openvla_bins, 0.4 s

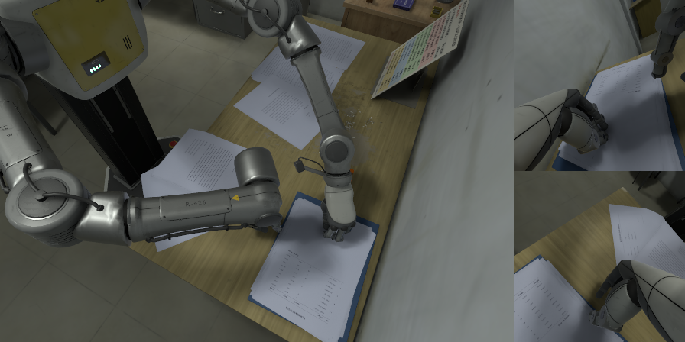R 33 145 737, 59 57 57, -75 14 64, 14, tips 15 29 134, 17 72 136, 7 47 80, -11 44 71. L 188 153 775, 1 57 82, -18 -81 56, 1, tips 17 -43 133, 26 -60 135, 7 -60 135, -11 -44 69. Base. Camera 761, 0 -53 -85

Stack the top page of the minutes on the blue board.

129 127 129 128 128 128 35 128 128 128 128 128 128 128 128 128 128 128 128 128 128 128 128 128 128 10 128 128 128 128 128 128 128 128 128 128 128 128 128 128 128
